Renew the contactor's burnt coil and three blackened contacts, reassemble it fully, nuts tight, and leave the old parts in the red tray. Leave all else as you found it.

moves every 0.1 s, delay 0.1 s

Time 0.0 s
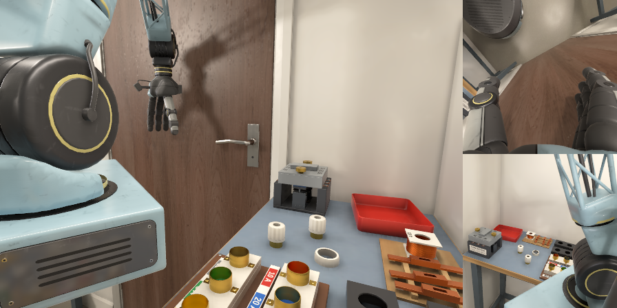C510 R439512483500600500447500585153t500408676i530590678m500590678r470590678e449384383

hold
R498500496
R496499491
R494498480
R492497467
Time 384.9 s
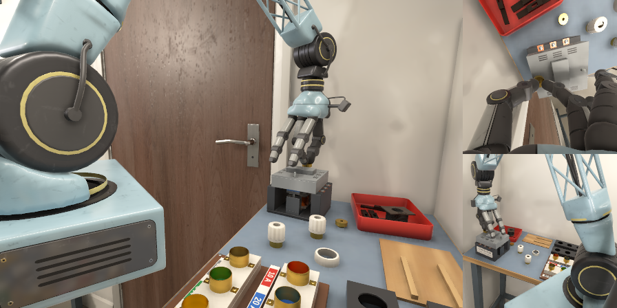C510 R551528426498600498423497436011t500485673i530619662m500519677r470618662e473388382

Rt500485503m500505501
R500501500500501500500t500490502m500501500
Rt500499501m500499500
R500500500500499500500t500503500
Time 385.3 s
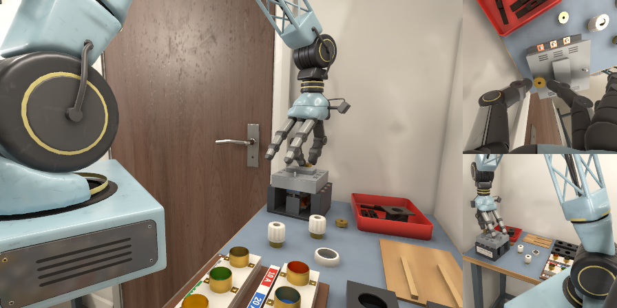C510 R551529426498600498423497436030t500471676i530624657m500524678r470624657e473388382

R500500500500492500500
R500499500500482500500
R500498499500471500500
R500498499500462500500t500501500
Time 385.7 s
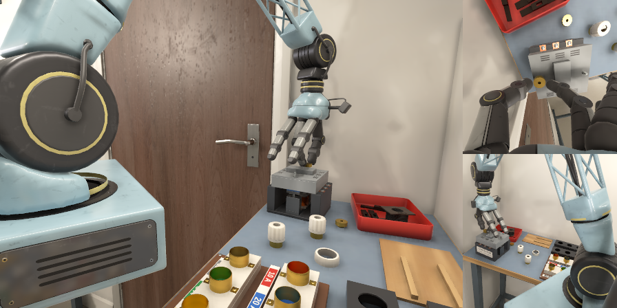C510 R551529426499600497442497419025t500474676i530625657m500523678r470624657e474388380

R501498499500458500500
R501497500500458500500
R500498500500458500500
R500498500500458500500
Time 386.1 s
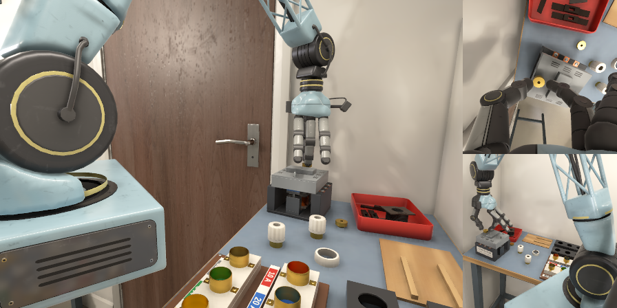C510 R552528426500600497492497400025t500475676i530625657m500523678r470624657e476387376

R500498500500458500500
R501499500501458500500
R500500499502458497500
R499501498504458495500t500502500m500499500
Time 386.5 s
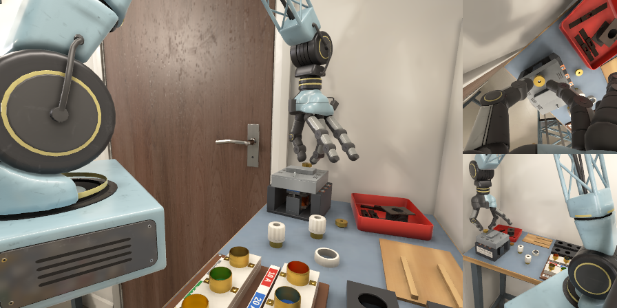C510 R552527426502600498553497415025t500475676i530625657m500523678r470624657e478385371

R499501499505460495500t500506500m500495500
R500502499504462497500
R501502500499462500500t500505500m500495500
R501501501493460502500t500506500m500495500
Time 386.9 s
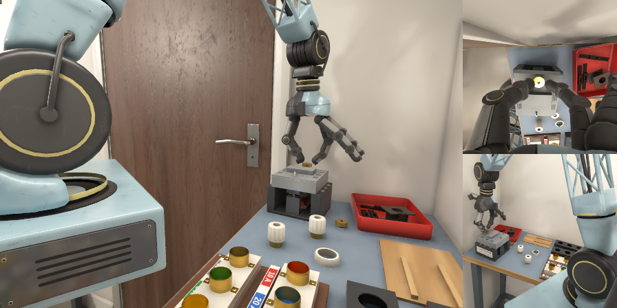C510 R552528426506600506594496466015t500480676i530625657m500518678r470624657e480384365

R501501502496465502500t500506500m500495500
R501502499505473501500t500506500m500495500
R501502497504490500500t500506500m500495500
R501502499495509500500t500506499m500495500
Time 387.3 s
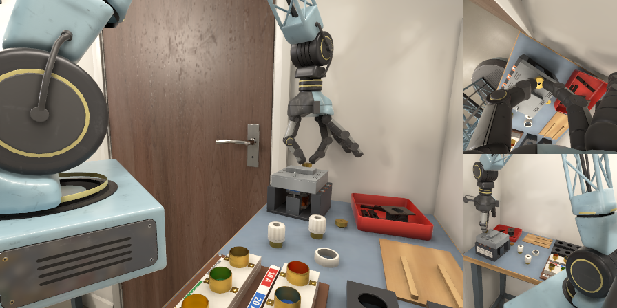C510 R552528426502600508600497505007t500484676i530625657m500514678r470624657e483385362

R500504502496526500500t500506499m500499500
R500504500505537498500t500504499i500500501m500495498r500500501
R500504497507541498500t500506497i500495504m500488495r500498502
R500504499501541500500t500510495i500493506m500482492r500493506
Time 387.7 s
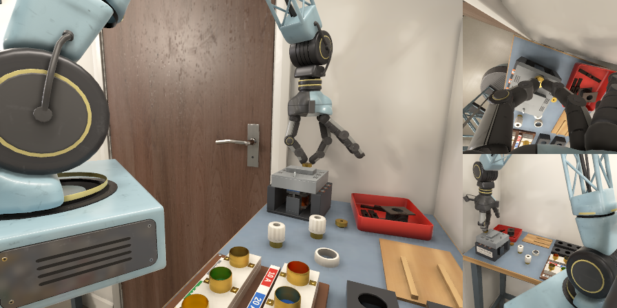C510 R552528426506600507594497466003t500487676i530625656m500513679r470625656e479384365

R500504501497540502500t500511495i500490509m500481491r500491508
R500504501495541504500i500493505r500491507
R501504501495542505500i500495504r500494504
R500504500497543504500i500494504r500494504
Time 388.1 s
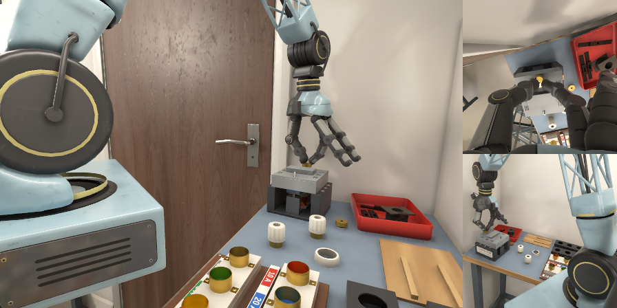C510 R552528426502600499553498415003t500487676i530612667m500513679r470612668e478386372

R499504500499544501500i500493504r500495504
R499504500500544500500i500495503r500493504
R499504500499544500500i500495503r500495503e497503510
R499504500499544500500i500494503
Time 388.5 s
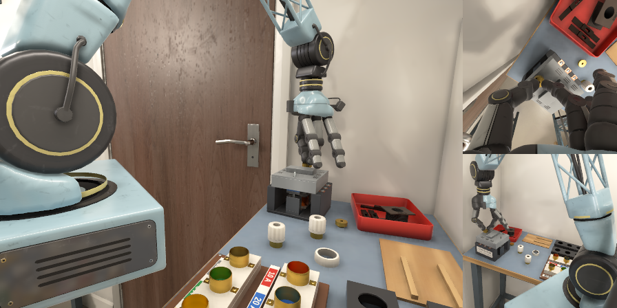C510 R552528426500600498501498400003t500487676i530606671m500513679r470605672e476387377

R499504500500544500500i500495502r500496502
R499504500500544500500
R499504501500541501500t500510496m500482492r500498501
R499504501500533501500t500503498i500509495m500491495r500508495
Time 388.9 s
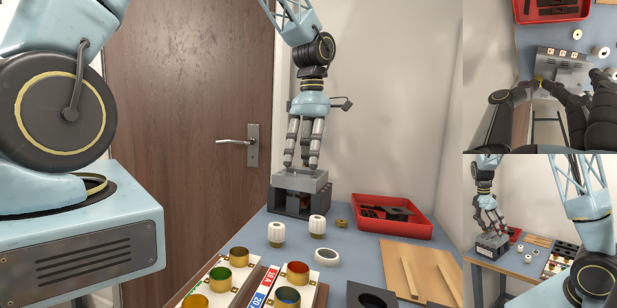C510 R551528426499600498442497419003t500487676i530600674m500513679r470601674e473388381

R499504501500522500500t500493500i500516490m500503499r500519487e495504512
R499504501500511500500t500488500i500516490m500509499r500520486
Rt500487501i500516489m500510500r500515489
Rt500486502i500511491m500509501r500508493
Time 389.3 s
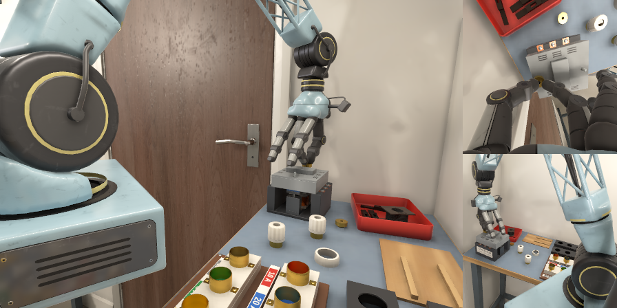C510 R551528426498600498422497437015t500481674i530617663m500520677r470621660e472388383

Rt500488502m500504501
Rm500501500
Rt500500501r500505496
Rt500503500m500499500r500505496
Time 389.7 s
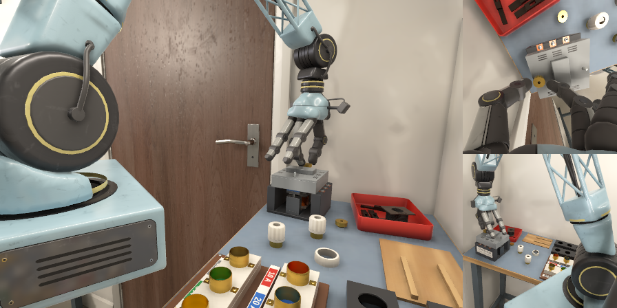C510 R551529426498600498422497437029t500471676i530624657m500523678r470620661e472389384

Rt500504500
R500500500500493500500r500500499
R501499500499484500500
R501499500500473500500r500502498
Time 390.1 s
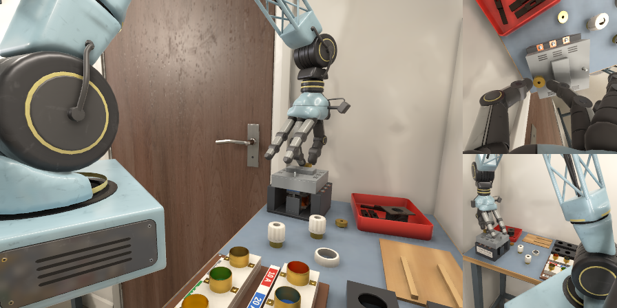C510 R551529426498600498430497429025t500475676i530624657m500523678r470621660e472389383

R500498500500463500500r500503497
R500498500500459500500r500503497
R500498500500458500500r500505496
R501498500500458500500
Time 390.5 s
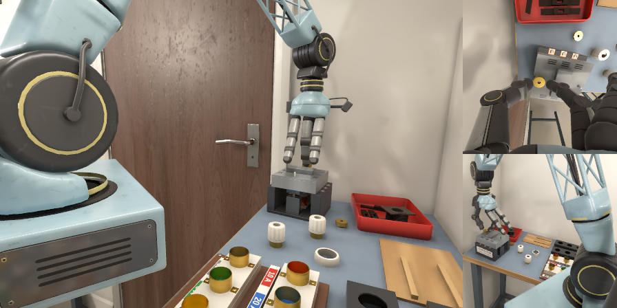C510 R551528426499600497472497404025t500475676i530624657m500522678r470620661e475387379

R501498499500458500500r500505496
R500498500500458500500r500504497
R500499500501458500500r500502498
R500500499502458497500
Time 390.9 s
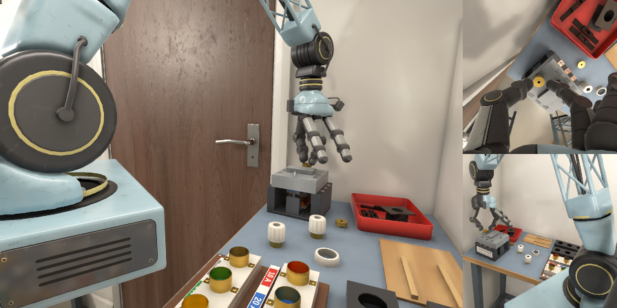C510 R552527426501600497535497406025t500475676i530624657m500522678r470625657e477386374

R499501498504457495500t500502500m500499500
R499501499505459495500t500505500m500495500r500501499
R500501499504462497500t500506500
R501502500500462500500t500506500m500495500
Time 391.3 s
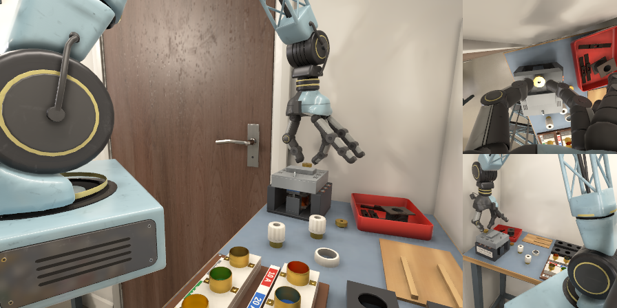C510 R552528426507600505583497444020t500477676i530624657m500520678r470623659e477384367

R501501501494460502500t500506500m500495500
R501502501495463502500t500506500m500495500
R501503500503471500500t500506500m500495500
R500502498504487500500t500506500m500495500
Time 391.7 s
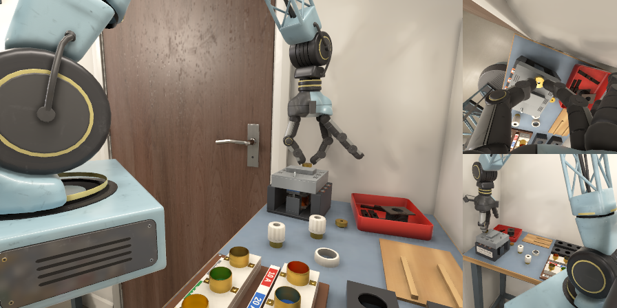C510 R552528427503600504600497496009t500483676i530624657m500515678r470623659e482385365

R501503498497506500500t500506499m500494499
R501504501496522500500t500506499m500497499
R500504500503535499500t500504498i500499501m500494497
R499504498506541498500t500507497i500495504m500488495r500498501
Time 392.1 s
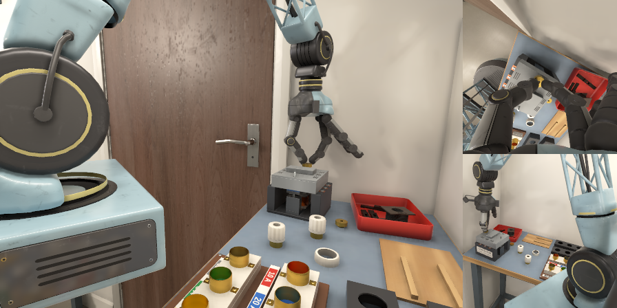C510 R552528426504600505597497475003t500487676i530624657m500513679r470623659e480384366

R500504499503540499500t500510495i500493506m500481491r500494505
R500504501498539501500t500511495i500492506r500492507
R501504501495541504500i500492506r500493505
R501504501495544505500i500492506r500495504
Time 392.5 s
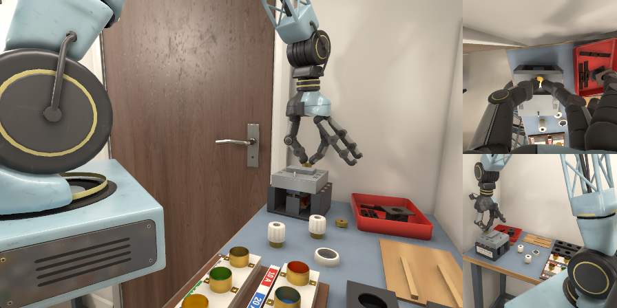C510 R552528426505600501567498426002t500487675i530616664m500513678r470613667e477385371

R501504501497544504500i500492505r500495503
R500504500499544501500i500492505r500494504e499505513
R499504500499544500500i500492505
R499504500500544500500i500492505r500495503
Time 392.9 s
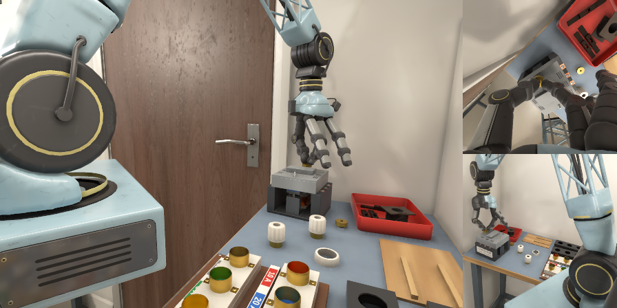C510 R552528426501600497518497402002t500487675i530607669m500513678r470607670e476387377

R499504501500544500500i500492504
R499504501500544500500i500491504
R499505501500544501500i500493503r500498501
R499505501500541501500t500510496i500497502m500482492
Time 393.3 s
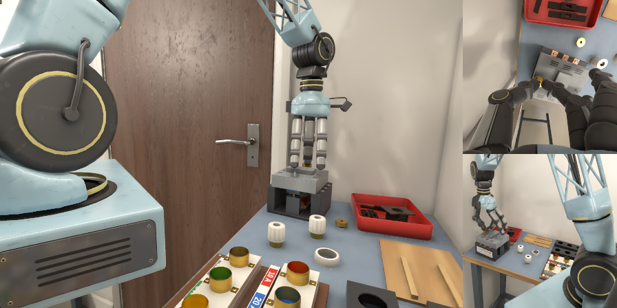C510 R551528426499600497456497410002t500487675i530597674m500513678r470603673e473388381

R499505501500533500500t500503498i500508496m500490495r500506496
R499505501499523500500t500493500i500522488m500502499r500517488
R500504501500513500500t500488501i500521487m500509500r500519486e497504510
R500504501t500487501i500516489m500511500r500514489e498503507
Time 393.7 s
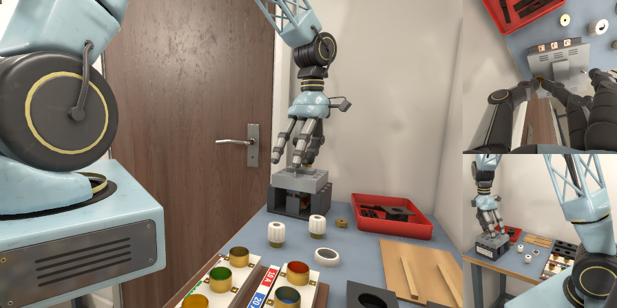C510 R551528426498600498422497437005t500486674i530614666m500514677r470616664e471389385

R500503501500501500500t500485502i500511491m500511501r500509493e500502503
Rt500488502m500505501
Rm500501500
Rt500500501m500499500
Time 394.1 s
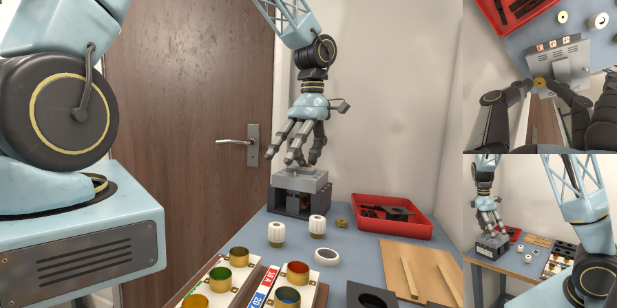C510 R551529426498600498422497437029t500472676i530624658m500524678r470625657e471389386

R500500500500498500500t500503500
R500499500500490500500
R500499500500480500500
R501498499500469500500
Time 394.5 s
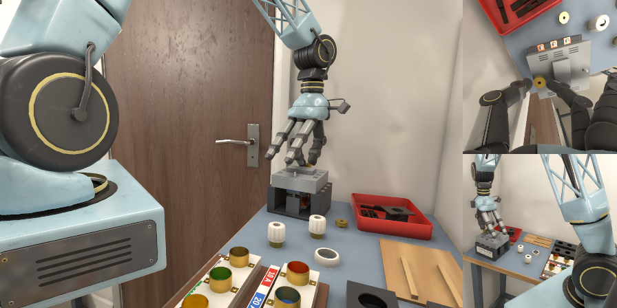C510 R551529426498600497432497426026t500474676i530624657m500523678r470625657e471389385

R501498499500461500500t500501500
R500497499500458500500
R500498500500458500500
R500498500500458500500
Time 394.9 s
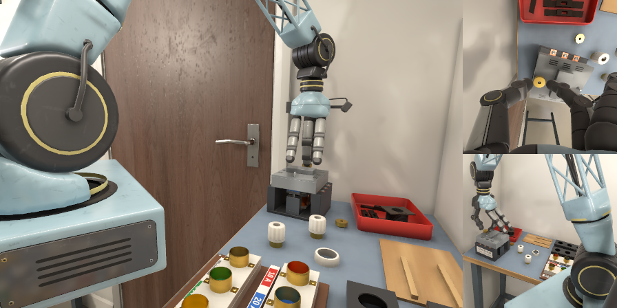C510 R551528426500600497478497402025t500475676i530624657m500523678r470625657e474388380

R501498500500458501500
R500498500500458501500
R500499500501458499500
R500500499503457496500
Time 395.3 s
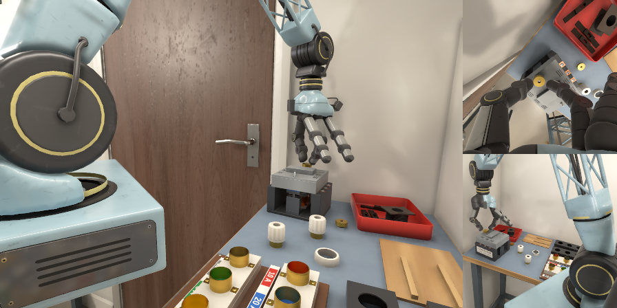C510 R552528426501600497540497409025t500475676i530624657m500523678r470625657e476386375

R499501498505458495500t500503500m500498500
R500502499505460496500t500506500m500495500
R500502499503461498500
R501501501497460501500t500506500m500495500
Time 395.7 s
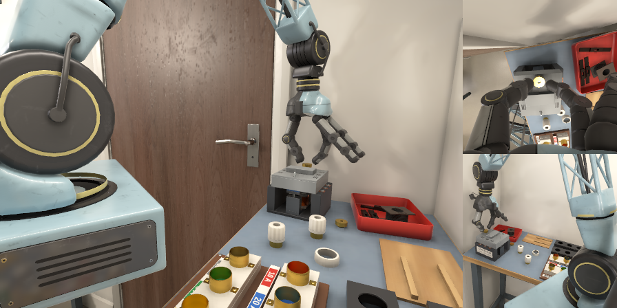C510 R552528426506600506589497455017t500479676i530624657m500519678r470625657e477384368

R501501501493460502500t500506500m500495500
R501502501498467501500t500506500m500495500
R501502498505478500500t500506500m500495500
R501502497501496500500t500506500m500495500
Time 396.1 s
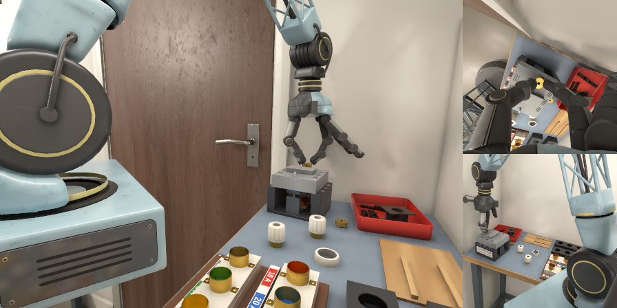C510 R552528426503600506600497502007t500484676i530624657m500514678r470625657e481385365

R501503500495514500500t500506499m500495500
R500504502499530499500t500504499m500499499
R500504499506539498500t500505498i500499501m500493497r500499501
R500504498506541498500t500508496i500495504m500486493r500495504
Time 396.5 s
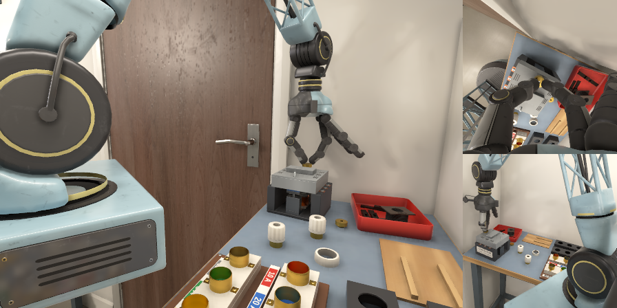C510 R552528426504600504597497475003t500487676i530624657m500513679r470625657e478384367

R500504500500541500500t500511495i500492506m500481491r500491508
R501504502496542503500i500493506m500482492
R501504502495543505500i500492506r500492506
R501504501496544504500i500492506r500492506
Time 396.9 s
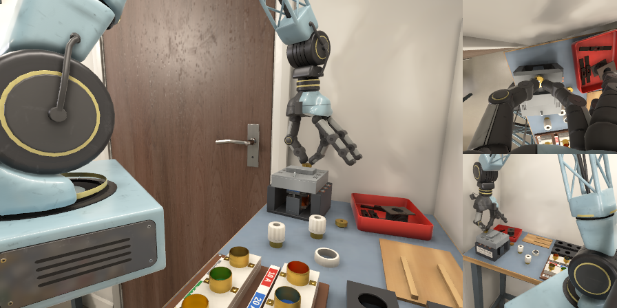C510 R552528426504600501565498424002t500487676i530618663m500513678r470617664e476386374

R500504501498544502500i500492506r500492506
R500504500500544501500i500492505r500492505
R500504500500544500500i500493504r500496503
R499504501499544500500i500496502
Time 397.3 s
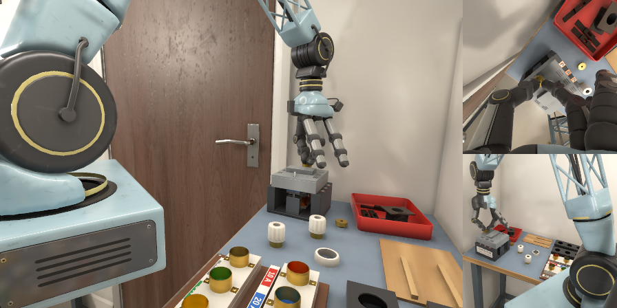C510 R552528426500600498508498400002t500487675i530607671m500513678r470607671e474387379

R499504501499544500500i500495503r500498501e496504511
R499504501500543500500i500494503r500500499
R499504501500543500500r500502499
R499504501500537500500t500506497i500502499m500486494
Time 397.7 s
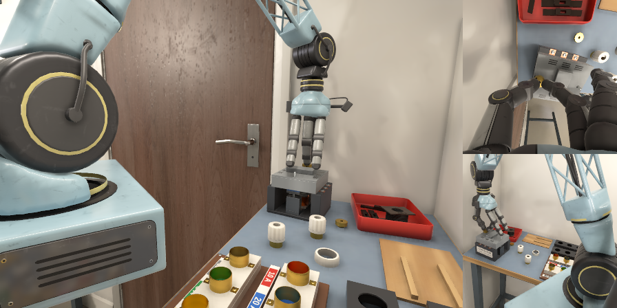C510 R551528426499600497448497415002t500488675i530600674m500513678r470602674e472389383

R499504501500528500500t500497499i500515491m500498497r500514490
R499504501500516500500t500489500i500516490m500507499r500518486
R500504501500507500500t500488501i500515490m500510500
Rt500486502i500512490m500510501r500512490
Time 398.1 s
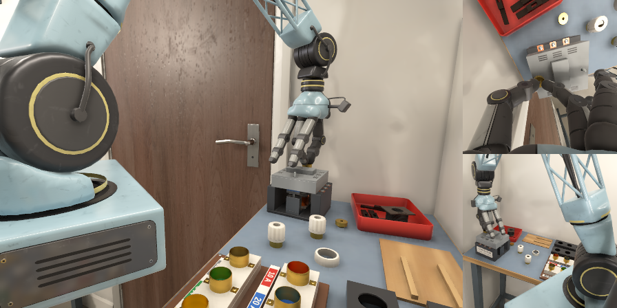C510 R551529426498600498422497437006t500486673i530613667m500516677r470613667e470389385

Rt500485503i500510492m500505501
Rt500488502r500508494
Rt500496501r500507494
R500499500500500500500t500502500r500505496
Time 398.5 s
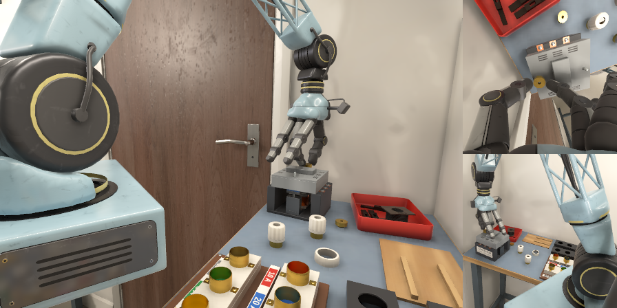C510 R551529426498600498422497438029t500471676i530625657m500523678r470622660e470389386

R500499500500493500500t500504500r500503497
R500499500500484501500
R500499500501473501500t500502500r500502498
R501498500501463500500
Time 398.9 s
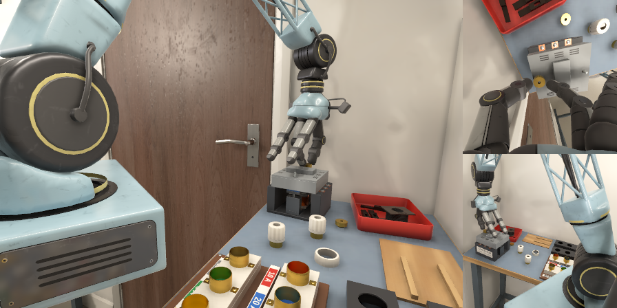C510 R551529426498600498433497426026t500474676i530624657m500523678r470622660e472389384

R501498500500458500500
R500498499500457500500
R500498500500458500500
R500497500500458500500
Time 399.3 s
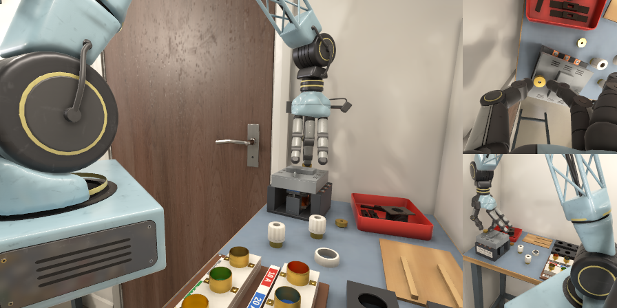C510 R551528426499600497489497401025t500475676i530624657m500523678r470623659e474388379

R500498500500457500500
R501499500501457500500
R500500499502458497500
R499501499504458495500t500501500m500499500r500502498
